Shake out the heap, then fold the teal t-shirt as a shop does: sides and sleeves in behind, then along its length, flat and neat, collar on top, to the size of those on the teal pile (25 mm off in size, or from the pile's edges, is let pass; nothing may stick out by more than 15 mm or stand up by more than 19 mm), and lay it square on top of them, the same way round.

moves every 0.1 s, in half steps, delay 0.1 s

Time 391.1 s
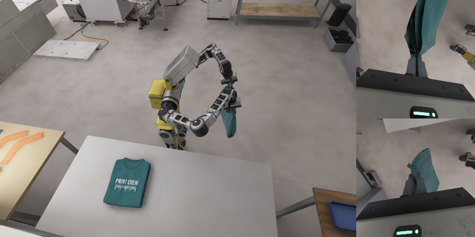C554 R575749438531595498405531507008e515709384 L577744492531595499405531503004e550709560

B455500500
B463500500
B471500500
B479500500
B488500500
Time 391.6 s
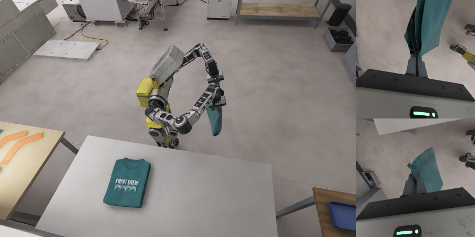C554 R554749442531595497405531506008e492709389 L557744495531595499405531503004e527709565

B496500499
B499500495
B499500489
B498500482
B497500476
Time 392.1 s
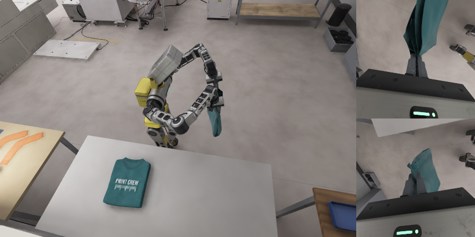C554 R551750440531595497405531509008e487709388 L555745493531595498405531505004e525709564

R500500498 L500500498 B496500469
B496500463
B495500457
L499498498 B495500452
R497498499 B494500447
